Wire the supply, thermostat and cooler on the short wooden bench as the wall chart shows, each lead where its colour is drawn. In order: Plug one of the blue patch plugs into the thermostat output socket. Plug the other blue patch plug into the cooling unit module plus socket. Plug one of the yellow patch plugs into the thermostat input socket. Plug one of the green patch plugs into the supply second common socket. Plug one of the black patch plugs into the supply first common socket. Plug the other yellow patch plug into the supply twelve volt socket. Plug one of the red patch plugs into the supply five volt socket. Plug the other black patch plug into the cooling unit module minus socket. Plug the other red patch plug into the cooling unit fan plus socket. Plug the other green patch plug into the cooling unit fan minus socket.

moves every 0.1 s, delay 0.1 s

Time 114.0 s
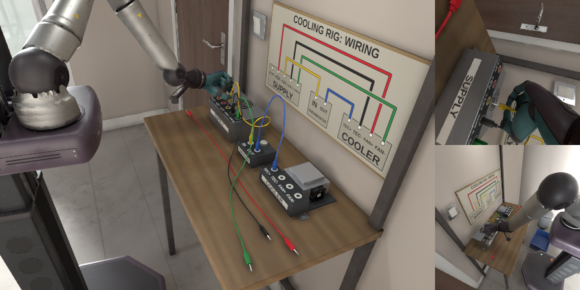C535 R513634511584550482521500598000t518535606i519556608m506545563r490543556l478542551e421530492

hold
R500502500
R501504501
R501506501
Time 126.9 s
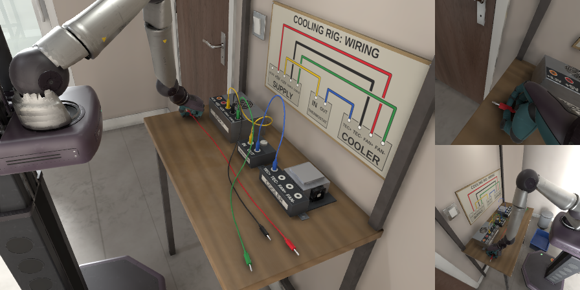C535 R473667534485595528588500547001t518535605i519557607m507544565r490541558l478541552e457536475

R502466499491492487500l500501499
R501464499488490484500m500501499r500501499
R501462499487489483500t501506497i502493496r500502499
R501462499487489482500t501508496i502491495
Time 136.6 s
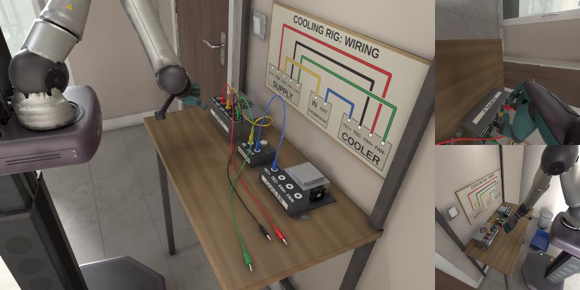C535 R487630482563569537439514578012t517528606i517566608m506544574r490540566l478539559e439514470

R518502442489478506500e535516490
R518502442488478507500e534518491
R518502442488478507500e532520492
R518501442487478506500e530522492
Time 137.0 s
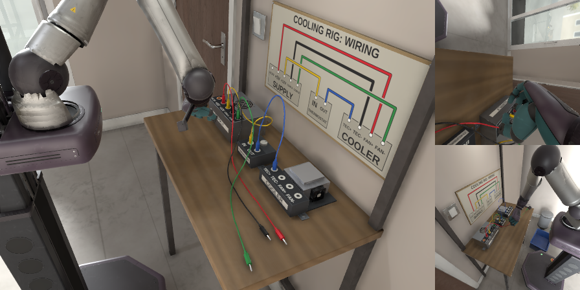C535 R492631464547577543420517557012t517528606i517566608m506544574r490540566l478539559e450519467

R517501444487479506500e528522493
R517501445486479505500e526522494
R517502445486480505500e525523495
R517502445485480505500
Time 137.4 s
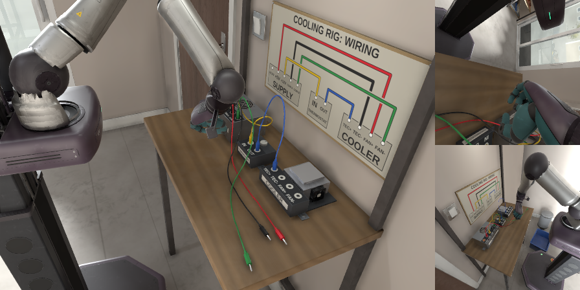C535 R497632445531586540407518533012t517528606i517566608m506544574r490540566l478539559e459527465

R516501446484481505500
R516502447483482504500
R517503449483482503500
R519507450482483503500
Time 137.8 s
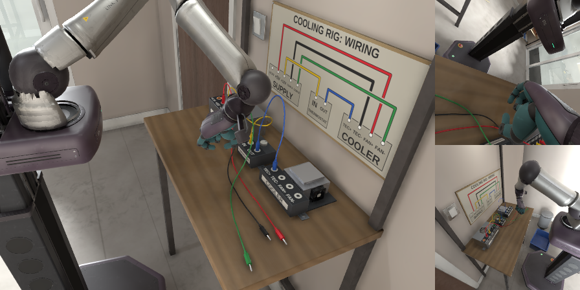C535 R502633427518594529402516508012t517528606i517566608m506544574r490540566l478539559e466534463

R521512453482483502500
R523518456481484502500
R525524461480484501500
R527530466480485500500
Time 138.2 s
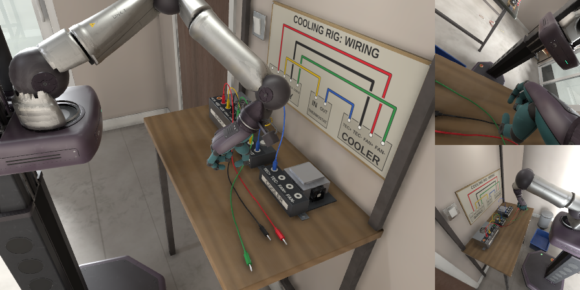C535 R509638411510599512402512486012t517528606i517566608m506544574r490540566l478539559e472545463

R529534471479485499500
R529536474479486498500
R527535478478487498500
R524533481479488497500
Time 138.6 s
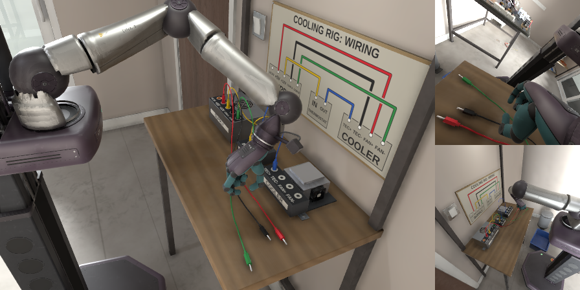C535 R519649400510599490406506467012t517528606i517566608m506544574r490540566l478539559e475562465

R520527485483490497500
R515520488487493497500
R509512492
R504507495
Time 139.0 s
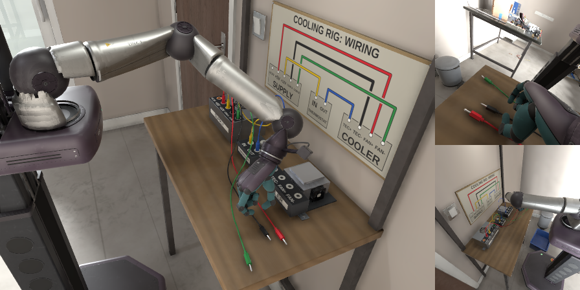C535 R525658394514595472410500456012t517528606i517566608m506544574r490540566l478539559e475574467

hold
R500501498500500499500
hold
hold
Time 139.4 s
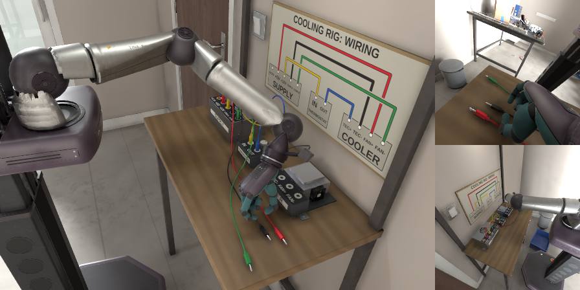C535 R526659393515594471410500455012t517528606i517566608m506544574r490540566l478539559e475574466

hold
R500507492
R501515486
R501521484500501500500
R501520488
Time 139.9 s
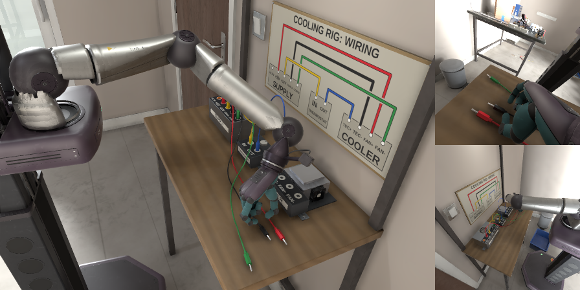C535 R527663390515594471410500456012t517528606i517566608m506544574r490540566l478539559e477577464

R500515493
R499510497t500505500i500495500
R499506499
Rt501504500i501495500
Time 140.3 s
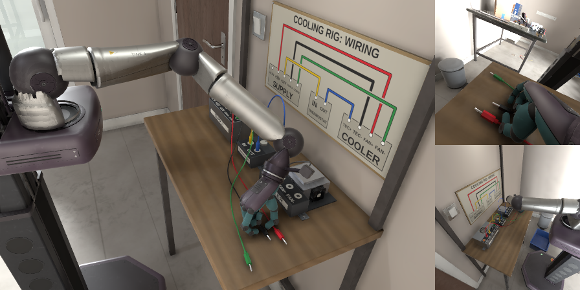C535 R527667388515594471410500456007t517531606i518563608m506544574r490540566l478539559e477580462

R499502499i501495500
Ri500495500
Rt500502500i500495500
Rt500500499i500498499
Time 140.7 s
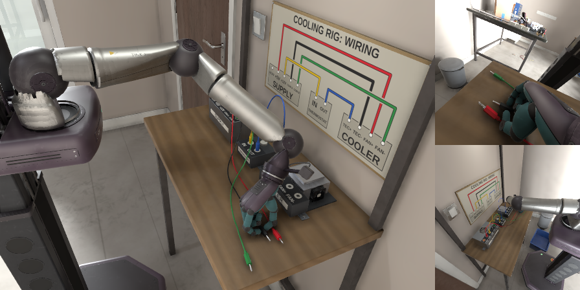C535 R527668388515594471410500456003t518533607i518558608m506544574r490540566l478539559e477580462

Rt500507496i501493496m500500498r500500498l501500498
Rt501512494i502488493m500500497r500500497
Ri502489494m500500497r500500497l501501497
Rt501507498i502493497m500500497r500500497
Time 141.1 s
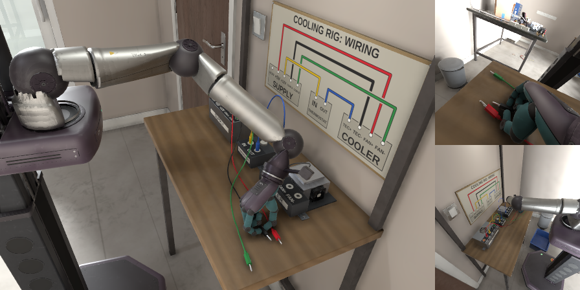C535 R527668388515594471410500456001t518534605i519556607m507544571r490540563l479539557e477580462

Rt500505498i501494498m500500497r500500497l501500498
Rm500500497r500500497l500500498
Rt501507497i501493497m500500497r500500497l500500498
Rm500500497l500500498
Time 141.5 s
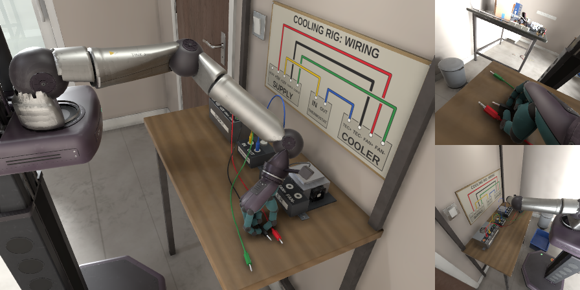C535 R527668388515594471410500456001t518534606i519556608m507544567r490540559l479540554e477580462

Rt501510495i502490494m500500497r500501498l500501498
R500498500t501514493i502487492m500500497l500501498
R500494500501501500500t501513493m500501498r500501498
R501486502504502500500t501508497i501492496m500501498l500501499
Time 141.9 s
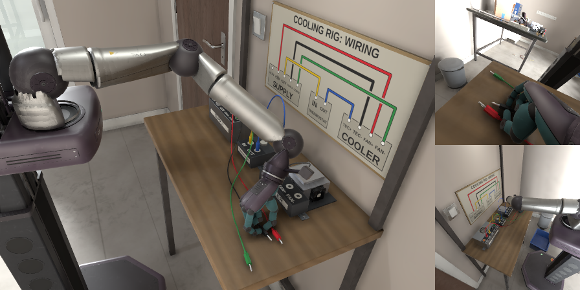C535 R527668388515594471410500456000t517535606i520556608m507544564r490541558l478541552e477580462

R502479504509505500500r499501499l500501499
R503475506515508500500
R504474508518511499500r500502499
R506474510520512499500
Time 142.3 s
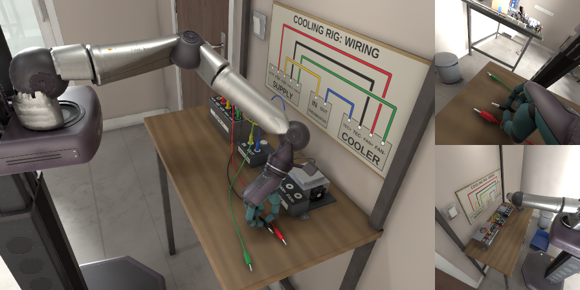C535 R528660391513598483407506464001t517534606i519556608m507545562r490542556l478542551e480571457

R506475512521512499500
R507477514521512500500t501510495i501491495
R508480516521512499500t502511494i502489494
R509482518521512499500t501510495i501491495
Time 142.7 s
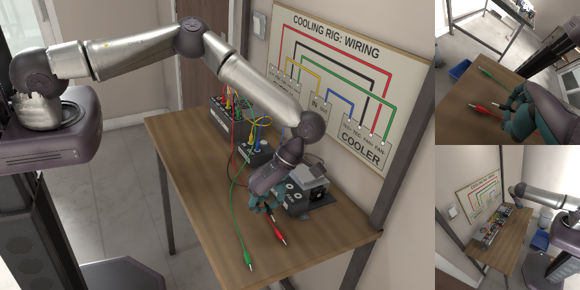C535 R531653396514599504403514480001t517534606i522556608m507545562r490543556l478542551e483562448

R508484520521512499500i499491495
R508486521521512499500t502509496i497493496
R509488522521512499500t503509496
R509490522521512499500
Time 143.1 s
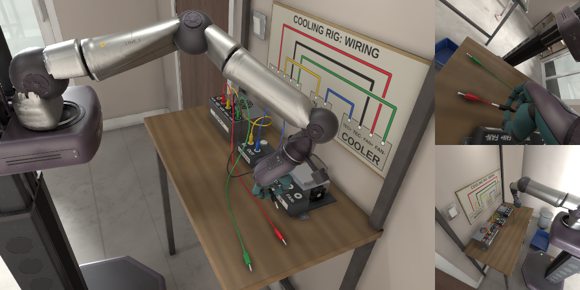C535 R534648403517596523402518496001t516534607i519556608m507545562r490543556l478542551e485558441

R509490522521512499500t502511494i501490494
R509491522521512499500t502513493i502489493
R509490522521512499500t502514492i503487492
R509490523522512499500t502514493
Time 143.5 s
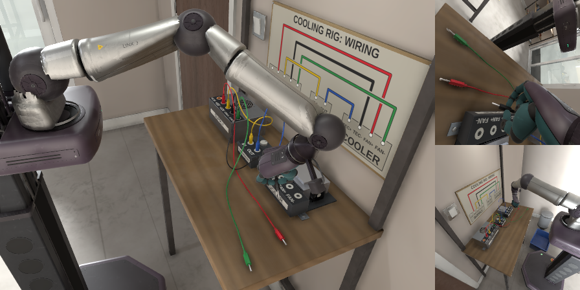C535 R537645412523588542403518514001t517534606i519556608m507545562r490543556l478542551e486555433

R509491523522512499500
R509492523521512499500t502512494i502489493
R509493524521512499500t502510495i502490494
R509495525521512499500i500491494
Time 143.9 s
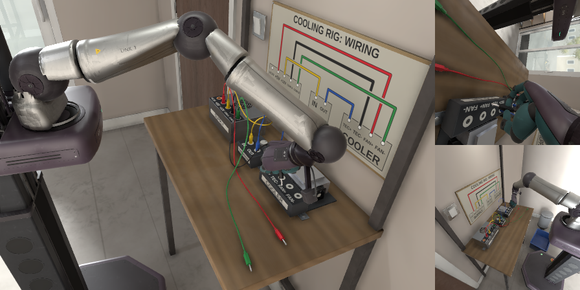C535 R542641421532573560407513534001t517534607i522555608m507545562r490543556l478542551e487555424

R508498524521512499500i498491495
R508502522521512499500
R506505518519511499500t501511494i502489494
R504508512515509499500t501510495i502491494
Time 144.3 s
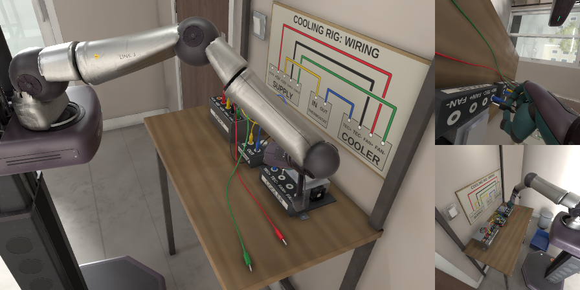C535 R545641429541559570412505547001t518534606i519556608m507545562r490543556l478542551e487556420

R502508507510506499500
R500507503t501509496i502492495
R499505501
R499503500
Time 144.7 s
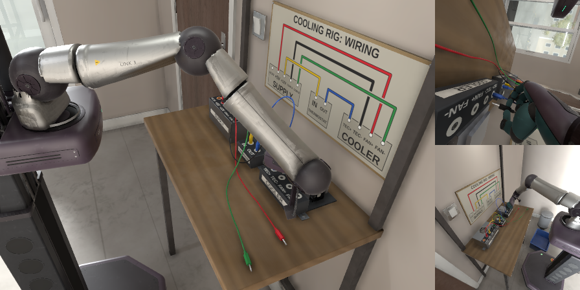C535 R546643431546551573415500553001t517534606i519556608m507545562r490543556l478542551e488560416

R499502500
hold
R499501500
hold
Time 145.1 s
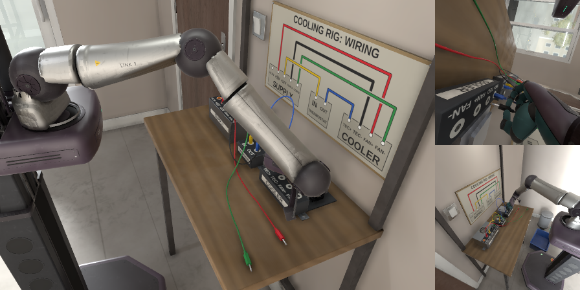C535 R546644431546550573415500553001t517534606i520556608m507545562r490543556l478542551e488561416

hold
hold
R499499500
hold
R499499501
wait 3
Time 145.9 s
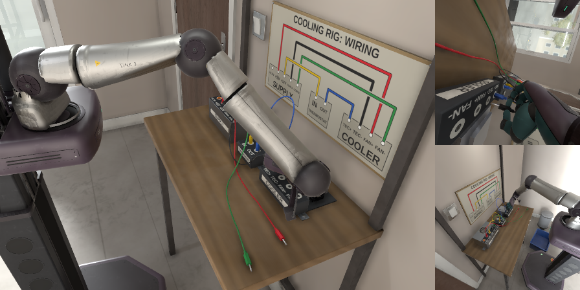C535 R546644432546550573415501553001t517534606i520556608m507545562r490543556l478542551e488561416

R498502502
R497504503
R497506503
R497506501
R498505500
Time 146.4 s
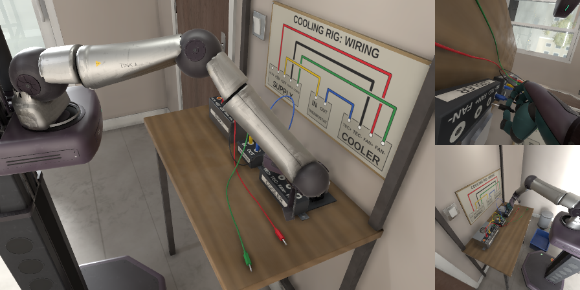C535 R546646432546550573415501553001t517534606i520556608m507545562r490543556l478542551e488561417

R499504500
R499503500
hold
hold
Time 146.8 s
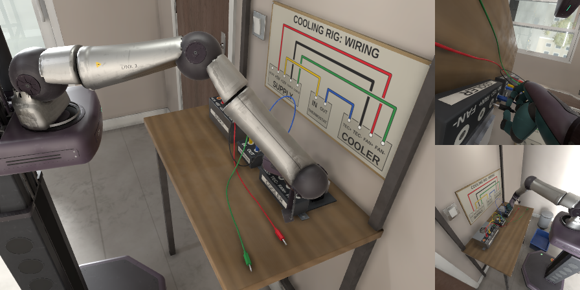C535 R546647432546551573415500553001t517534606i520556608m507545562r490543556l478542551e488563417

hold
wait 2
R499500497
R498501493
R498502491
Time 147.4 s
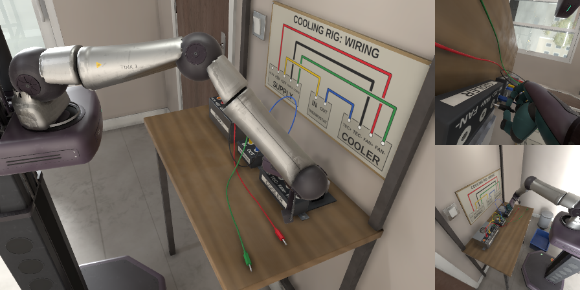C535 R546648432546551573415501553001t517534606i520556608m507545562r490543556l478542551e488563416

R498504492
R499507495t502510495i501490494
R500510497t502512494i501488493
R500511498t502513493i502486491
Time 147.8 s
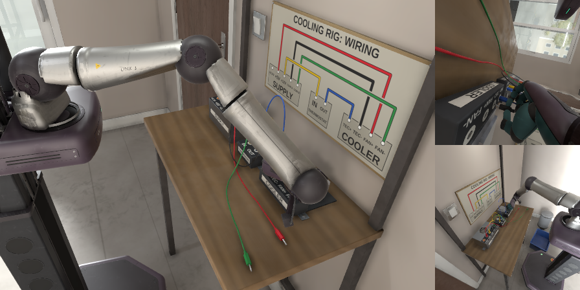C535 R545649430546550573415500553001t517535606i519556608m507545562r490543556l478542551e488565415

R501512498t502515492i501484489
R501511498t503516491i500482487
R501511499t505516491
R500511499
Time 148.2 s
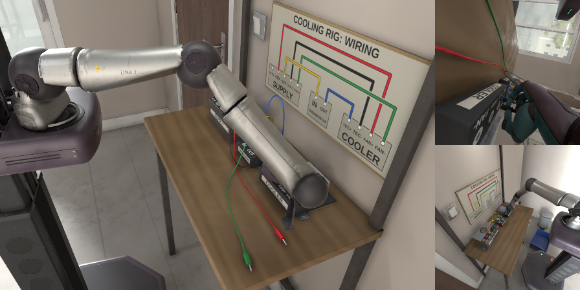C535 R546651429546550573415500553000t515536605i518557609m507545562r490543556l478542551e489567414

R499510498
R498509499
R498505501
R498502501
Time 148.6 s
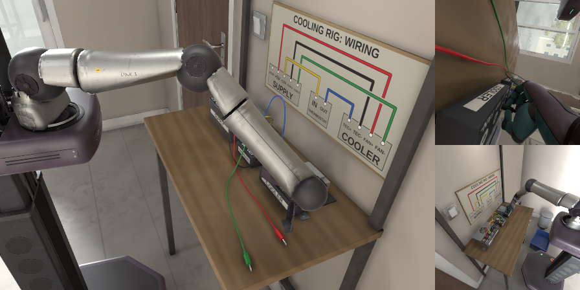C535 R546653429546550573415500553000t515536605i518557609m507545562r490543556l478542551e489568414

R498500501t504517491i504482488
R498499500
hold
hold
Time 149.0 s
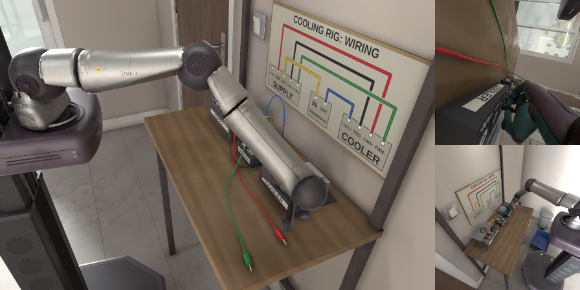C535 R546652429546551573415500553000t516535605i518557609m507545562r490543556l478542551e489567414

R498499501
R498497501
hold
R499497500
R499497500
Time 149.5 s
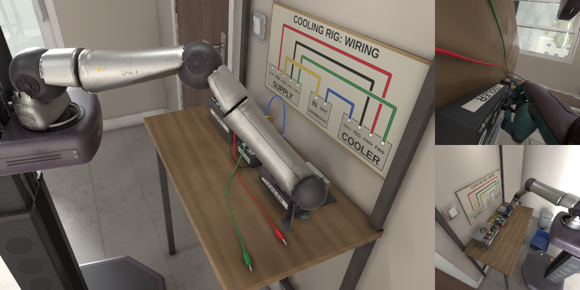C535 R545652429546551573415500553000t516535606i519556609m507545562r490543556l478542551e489567414

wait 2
Rt502509496i502491495
Rt499500500i500499500
Rt500498500i500502500
Rt500496501i499504499
R499499501t500492500i499510498m500499503r500499502l500499501
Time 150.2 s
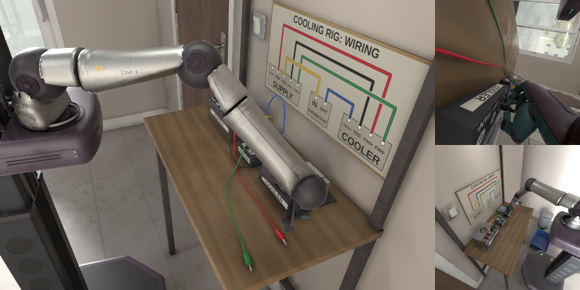C535 R545651429546550573415500553004t517533606i519559609m507545562r490543556l478542551e489566414

Rt500492500m500499507r500496504l501497503
Rt500497500i499505500m500498507r500499505l501498505
Rt501501500m500500506r500499503
Ri500499500m500500505r499501504l500500502
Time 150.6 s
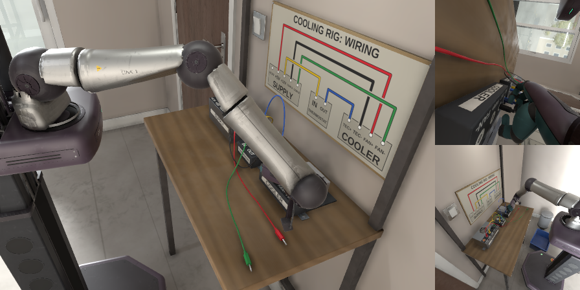C535 R545651430546550573415500553014t517526607i517567608m507543570r490541560l479539555e489566414

Rl500500502
R498499499r500501503
Rr500500502l500500502
R497496496
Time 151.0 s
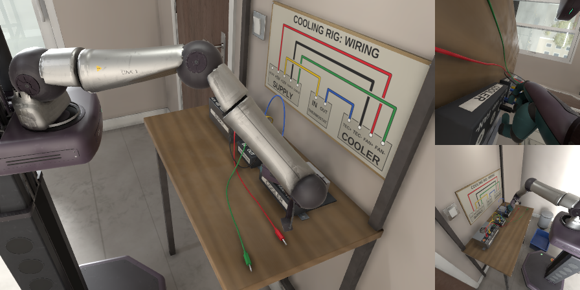C535 R545651429546550573415501553012t517528606i518566608m507543574r490542564l478539558e488566414

R495494492r500499501l501500502
R493491488498500501500r500499501
R492489485495499503500m500500501
R492488484490498505500
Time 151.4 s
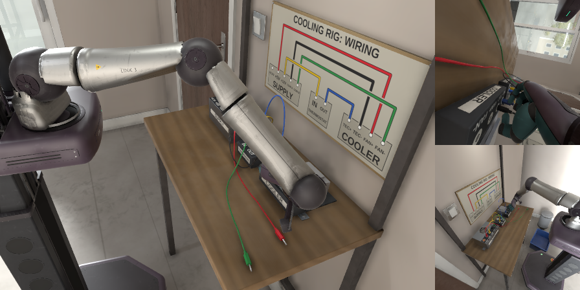C535 R544649426546552572415501553012t517528606i518566608m507543574r490540566l479539559e488564414

R493489483485496507500
R495489483481495508500
R496490483479494508500
R497491483478493508500
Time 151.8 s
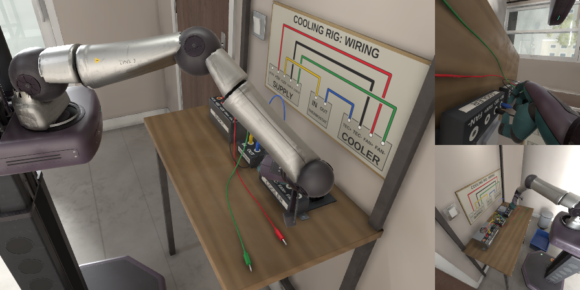C535 R541646420537569562412503548012t517528606i518566608m507543574r490540566l479539560e488559418

R497492482478493508500
R498494482478492508500
R499495482478492507500
R499497482478491506500
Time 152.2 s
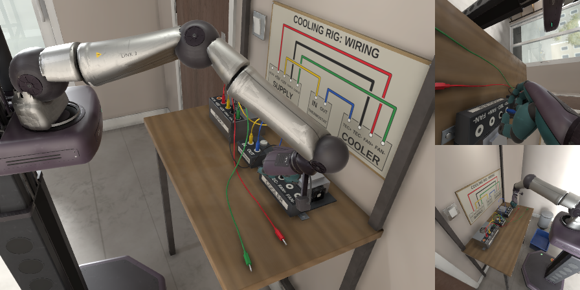C535 R540645413524586546408505539012t517528606i518566608m507543574r490540566l479539560e488559423

R499499482478491506500
R499501483478490506500
R498503483478490505500
R498505484479488504500
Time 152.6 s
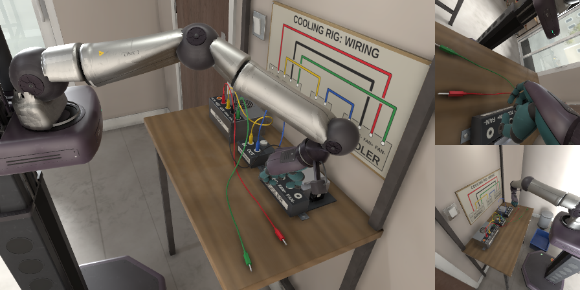C535 R540646406514596525404507527012t517528606i518566608m507543574r490540566l479539560e488562428

R497508484479488504500
R498509485480486503500
R497511485480486503500
R497511486481485502500
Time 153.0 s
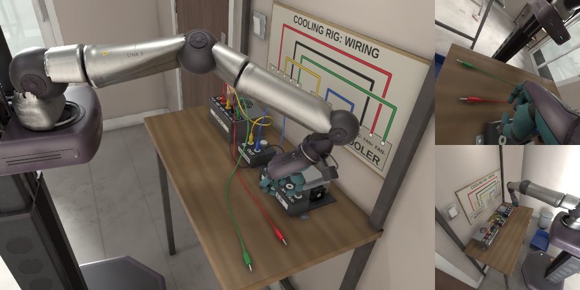C535 R539649400507600503401507510012t517528606i518566608m507543574r490540566l479539560e487567434

R496513486482484502500
R497513487483483501500
R496515487484482501500
R496514488484481501500
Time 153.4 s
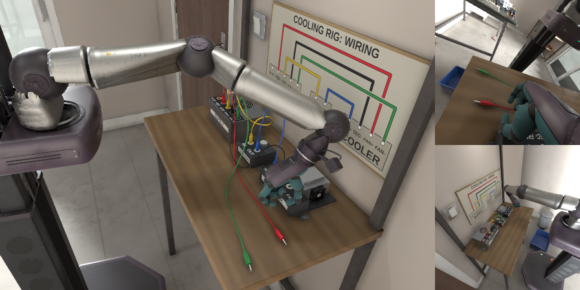C535 R538654395507599484401505490012t517528606i518566608m507543574r490540566l479539560e486573442

R495514489485480501500
R496511491487482500500
R496509492491486500500
R498505494494491499500
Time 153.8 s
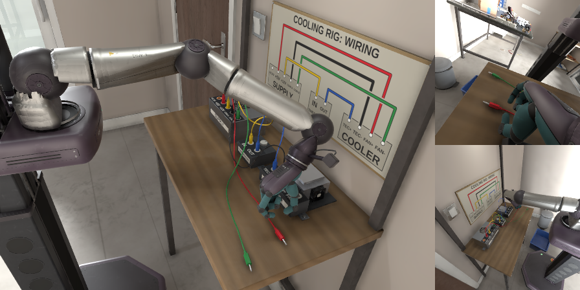C535 R537658392510596472405501470012t517528606i518566608m507543574r490540566l479539560e483577450

R498503496
R499502498
hold
hold
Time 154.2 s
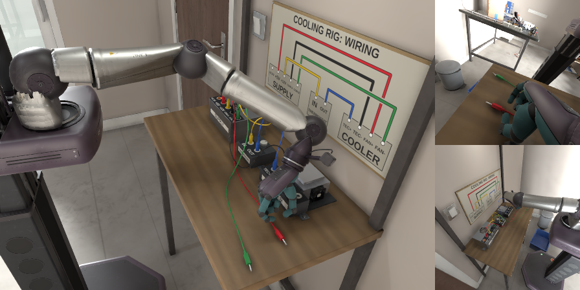C535 R537659390512594469406500465012t517528606i518566608m507543574r490540566l479539560e482579454

hold
hold
R498508492500499501500
R497517486
R496522483
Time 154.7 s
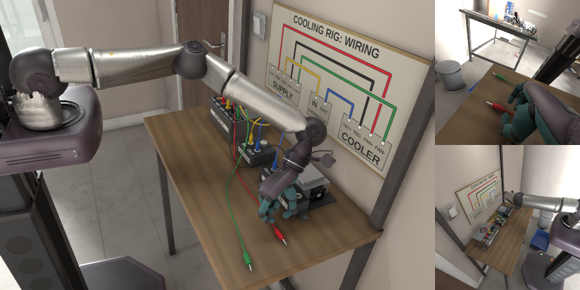C535 R537660389512594469407500464012t517528606i518566608m507543574r490540566l479539560e482579453

R497520488501499500500
R498515493
R499510497t500505500i500495500
R499506499
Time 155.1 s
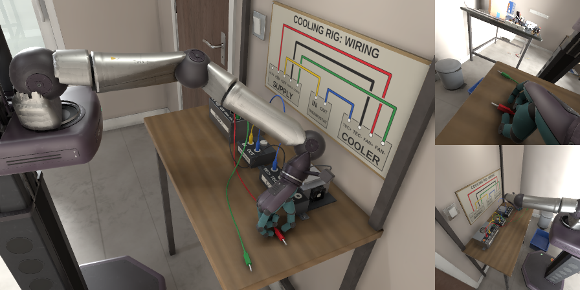C535 R536667386512595470407500463012t517528606i518566608m507543574r490540566l479539560e483583450

R499503499i501495500
Rt500502500i501495500
Ri501495500
R499501499t500502500i500495500
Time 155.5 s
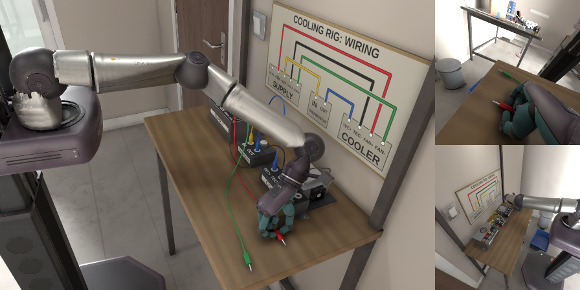C535 R536668385512595470407500463003t518533606i519559608m507543574r490540566l479539560e483584450

Rt500499499i500499499
Rt501503498i501496498m500500498r500500499l500500499
Rt501507496i501494496m500500497r500500497l500500497
Rt501508497i501493496m500500497
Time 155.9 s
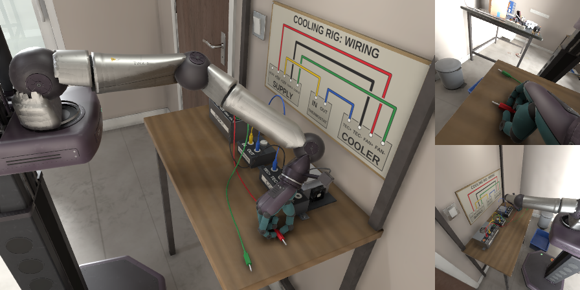C535 R536668385512595470407500463002t518533606i519557607m507543573r490540565l479539559e483584449

Rt500509497i501491496m500500497r500500497l501500497
Rt500505498i501494498m500500497r500500497
Rt500506498m500500497l501501498
R499499500t501511495i502489494m500500497r500500497l500501498
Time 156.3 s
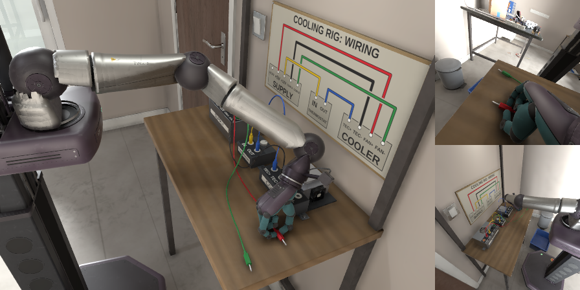C535 R536668385512595470407500463001t518534606i519557607m507543569r490540561l479540555e483584449

R499498500t502516491i504485490m500500497l500500498
R500494501502501500500m500500497r500501497l500500498
R501487502505503499500t501513494i502487493m500500497l500501498
R501480503509505499500t501508497i502491496m500500497r500501498l500501498
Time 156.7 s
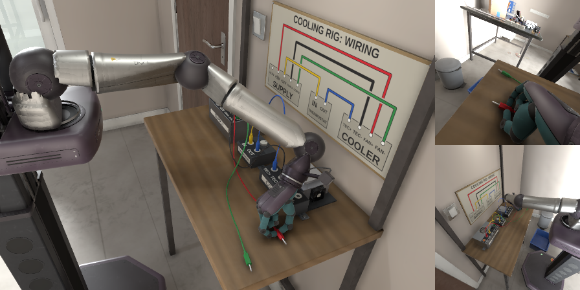C535 R536667386512595472407501464000t518535605i519556607m507543565r490541557l479540552e483583449

R501477504514508499500t501507497i501492496m500501498r500501498
R502476506518510499500l500501499
R503476508520511499500t501508496m500501499r499502499
R504477509521511498500
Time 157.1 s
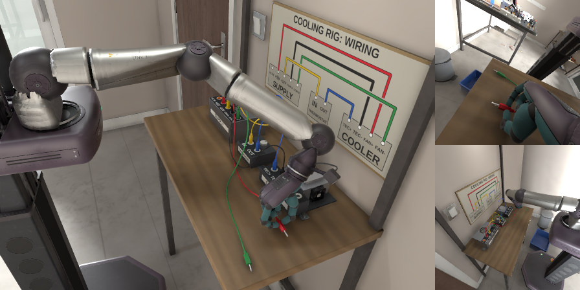C535 R537660388511598485404507473001t517534606i519556608m507544563r490542556l478541551e485576446

R504478511521511498500
R505480512521512498500
R505481514521512499500
R505483516521511499500t502509495i502491495
